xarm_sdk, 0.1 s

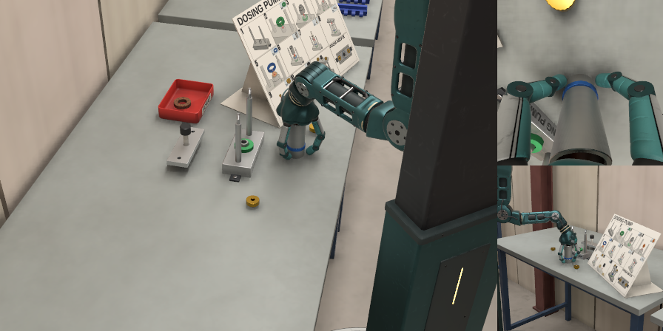R 366 54 17, 0 0 -100, -100 9 0, 46, tips 0 -30 153, 28 16 152, -27 16 153. Base. Camera -857 786 1075, 71 -35 -62, -44 -90 1
arm.set_servo_cartesian([366.0, 54.5, 17.0, 179.9, -0.1, -95.1])
arm.set_gripper_position(265)
arm.move_thumb(0.0, -30.0, 152.8)
arm.move_index(28.4, 16.4, 152.4)
arm.move_middle(-27.0, 15.6, 152.6)
base.move(0.0, 0.0, 0.0)

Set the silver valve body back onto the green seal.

arm.set_gripper_position(217)
arm.move_thumb(0.0, -25.8, 152.8)
arm.move_index(24.4, 14.4, 152.4)
arm.move_middle(-22.4, 12.8, 152.6)
base.move(0.2, 0.0, 0.0)
